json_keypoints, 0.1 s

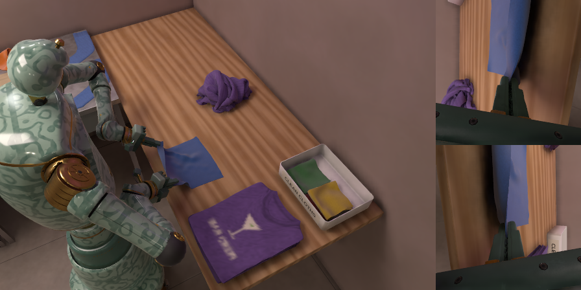R 355 -102 864, 78 29 -56, 54 15 83, 2. L 363 113 864, 78 -26 -57, -56 14 -82, 2. Base. Camera 191 -871 1984, 27 58 -77, 89 -45 -3
{"right": {"points": [261.5, -136.5, 931.3, 349.0, -103.9, 855.1, 360.9, -100.6, 873.3]}, "left": {"points": [269.2, 144.4, 932.6, 356.5, 115.1, 854.8, 368.8, 111.9, 873.1]}, "base": [0.0, 0.0, 0.000]}

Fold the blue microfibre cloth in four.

{"right": {"points": [246.2, -137.9, 917.4, 336.7, -103.8, 845.7, 347.0, -100.5, 863.2]}, "left": {"points": [254.7, 146.7, 919.5, 345.3, 115.5, 846.6, 355.7, 112.5, 863.6]}}
